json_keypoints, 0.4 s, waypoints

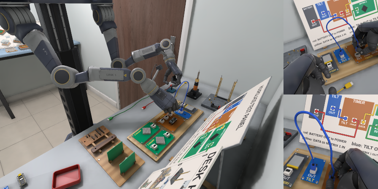R 634 166 55, 9 48 -87, 99 -9 5, 0, tips 17 35 107, 19 54 109, 6 45 63, -10 44 56, -22 42 50. L 536 288 93, 0 -39 -92, -100 1 -1, 10, tips 18 -29 106, 18 -65 108, 7 -43 74, -10 -40 66, -21 -39 60. Base. Camera 913 -362 491, -57 63 -53, 74 68 1
{"right": {"points": [623.6, 109.0, 159.5, 624.0, 167.2, 54.1, 643.9, 165.3, 55.1], "thumb": [17.2, 35.3, 106.8], "index": [18.8, 53.6, 108.5], "middle": [6.1, 45.0, 62.5], "ring": [-9.8, 43.5, 55.5], "little": [-21.9, 41.8, 50.4]}, "left": {"points": [535.6, 334.5, 203.7, 520.4, 288.0, 93.0, 550.9, 287.6, 93.2], "thumb": [17.6, -28.8, 106.4], "index": [17.6, -65.0, 107.6], "middle": [6.6, -43.5, 73.7], "ring": [-9.8, -39.9, 65.9], "little": [-20.9, -39.2, 59.6]}, "base": [0.0, 0.0, 0.000]}

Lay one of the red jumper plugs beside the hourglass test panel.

{"right": {"points": [625.3, 108.5, 150.5, 625.7, 166.4, 44.9, 645.6, 164.7, 45.9], "thumb": [18.7, 54.1, 95.9], "index": [23.8, 34.4, 92.4], "middle": [6.1, 44.6, 62.8], "ring": [-9.9, 42.9, 55.8], "little": [-21.4, 41.4, 50.7]}, "left": {"points": [536.0, 333.8, 203.7, 520.5, 287.3, 93.1, 551.8, 287.0, 93.3], "thumb": [17.7, -28.2, 106.3], "index": [17.7, -64.9, 108.2], "middle": [6.6, -43.8, 73.6], "ring": [-9.8, -40.4, 65.7], "little": [-20.7, -39.2, 59.6]}, "base": [-0.1, 0.2, 0.000]}
